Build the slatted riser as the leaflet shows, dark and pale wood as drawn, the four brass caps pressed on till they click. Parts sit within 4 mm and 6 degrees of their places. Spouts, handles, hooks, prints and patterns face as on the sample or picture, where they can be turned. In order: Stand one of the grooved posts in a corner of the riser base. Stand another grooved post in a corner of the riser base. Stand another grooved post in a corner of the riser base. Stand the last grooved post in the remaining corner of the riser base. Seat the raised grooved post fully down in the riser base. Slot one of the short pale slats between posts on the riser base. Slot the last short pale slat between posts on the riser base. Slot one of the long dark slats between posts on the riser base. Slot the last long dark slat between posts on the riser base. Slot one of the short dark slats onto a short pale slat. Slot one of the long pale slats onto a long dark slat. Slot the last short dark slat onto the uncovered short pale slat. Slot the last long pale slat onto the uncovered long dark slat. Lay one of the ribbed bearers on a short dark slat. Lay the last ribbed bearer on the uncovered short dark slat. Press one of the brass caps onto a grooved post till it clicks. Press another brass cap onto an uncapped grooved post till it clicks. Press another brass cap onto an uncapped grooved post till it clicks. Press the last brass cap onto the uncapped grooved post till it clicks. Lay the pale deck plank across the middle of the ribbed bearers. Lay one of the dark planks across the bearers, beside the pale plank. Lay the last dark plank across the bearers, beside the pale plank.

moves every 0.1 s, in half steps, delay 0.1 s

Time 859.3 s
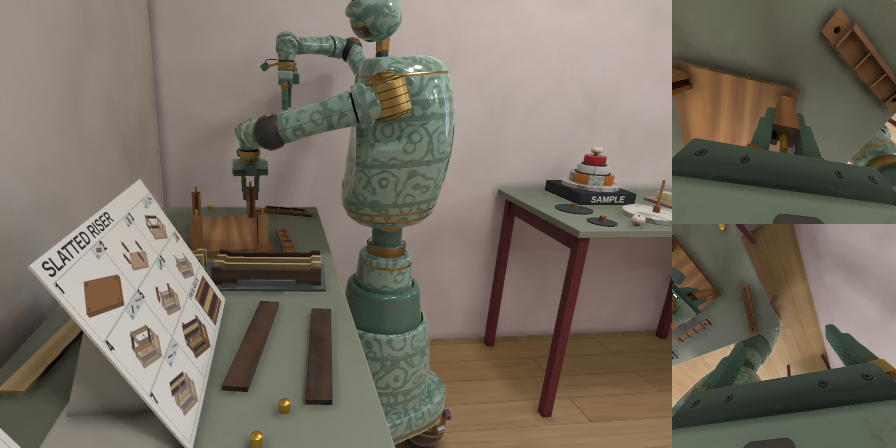C518 R453532693500600499500501600110e511476735 L430600625500600500596500529026e457536558

hold
hold
hold
L501514498
L501520498
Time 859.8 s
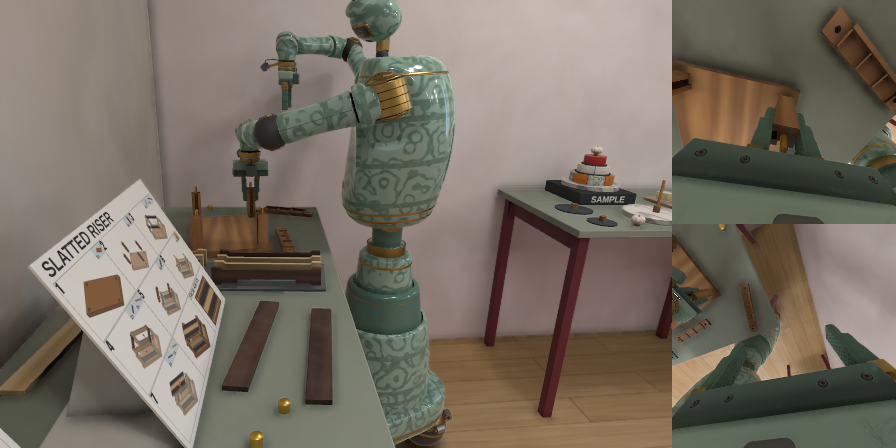C518 R453532693500600499500501600110e511476735 L430600625500600500596500529026e457537558

L499526497
L499530497
L499530497
L499528497
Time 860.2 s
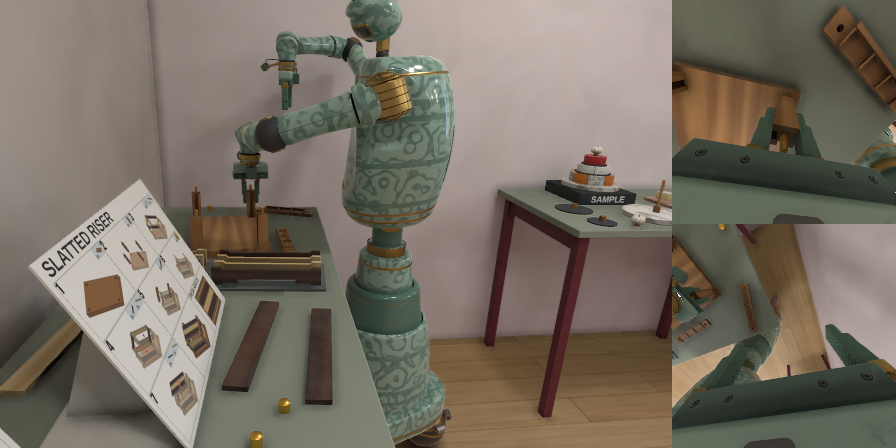C518 R453532693500600499500501600110e511476735 L430603625500600500596500529027e458538558

L499530497
L500530496
L500526496
hold
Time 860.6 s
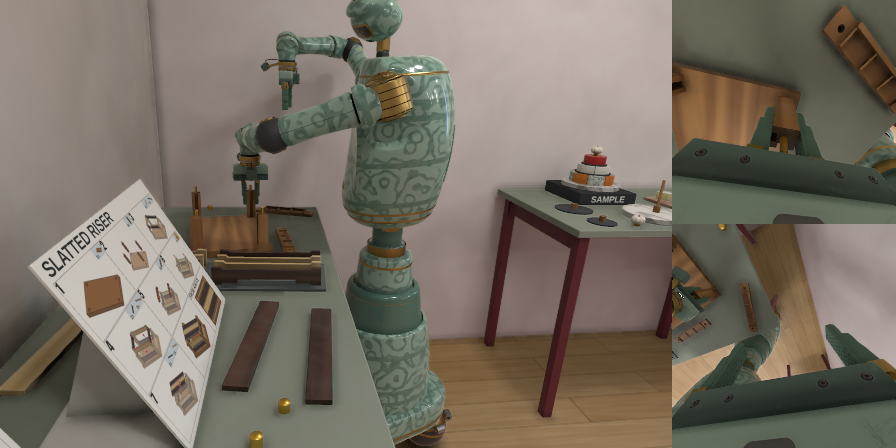C518 R453532693500600499500501600110e511476735 L430604626499600501596500529027e458539559

hold
L499508497
L499492497
L499490497
hold
